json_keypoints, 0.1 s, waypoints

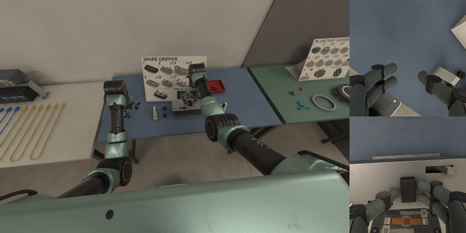R 637 -162 896, 0 2 -100, -1 100 2, 27, tips 0 -22 145, 12 22 146, -12 22 147. L 570 195 931, 21 0 -98, 61 -78 13, 31, tips 0 24 145, 12 -24 146, -12 -24 146. Base. Camera 125 -7 1530, 54 -5 -84, -10 -100 0
{"right": {"points": [637.2, -164.1, 1016.2, 637.6, -185.3, 895.7, 637.1, -138.1, 896.7], "thumb": [0.0, -21.9, 144.8], "index": [11.5, 22.4, 146.5], "middle": [-11.5, 22.3, 146.7]}, "left": {"points": [544.6, 194.4, 1048.2, 585.7, 174.7, 934.3, 554.5, 214.4, 927.6], "thumb": [0.0, 24.3, 144.8], "index": [11.5, -23.9, 146.2], "middle": [-11.5, -23.8, 146.2]}, "base": [0.0, 0.0, 0.000]}

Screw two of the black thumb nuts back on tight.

{"right": {"points": [636.6, -168.5, 1037.5, 641.6, -190.6, 917.0, 630.9, -141.5, 918.1], "thumb": [0.0, -23.9, 144.7], "index": [11.5, 22.8, 146.4], "middle": [-11.5, 22.7, 146.6]}, "left": {"points": [606.0, 160.3, 1043.7, 636.7, 148.0, 925.5, 592.1, 173.5, 922.5], "thumb": [0.0, 24.0, 144.8], "index": [11.5, -23.8, 146.1], "middle": [-11.5, -24.0, 146.1]}, "base": [0.0, -0.2, 0.000]}
